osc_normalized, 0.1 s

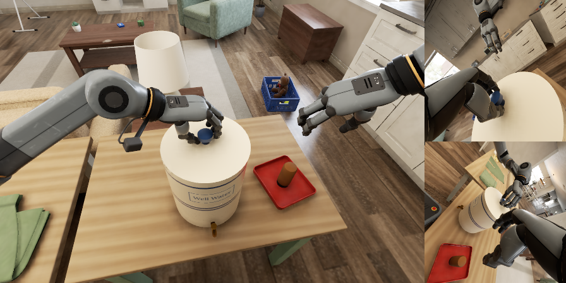R 452 -217 369, 26 0 -97, -2 100 0, 65, tips 16 6 124, 27 87 125, 6 88 125, -13 40 67. L 457 43 320, 17 -28 -94, -34 88 -32, 31, tips 17 -23 123, 26 -70 125, 6 -70 125, -14 -64 121. Camera 128 5 679, 65 4 -76, 7 -100 0

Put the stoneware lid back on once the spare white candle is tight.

[0.000, 0.000, 0.000, 0.000, 0.000, 0.000, -0.36, 0.000, 0.000, 0.000, 0.000, 0.000, 0.000, 0.000, 0.000, 0.000, 0.000, 0.000, 0.000, 0.000, 0.005, 0.011, 0.000, 0.000, 0.000, -0.01, 0.000, 0.045, 0.007, 0.000, -0.034, 0.006, 0.000, -0.041, 0.006, -0.001, -0.044, 0.000]
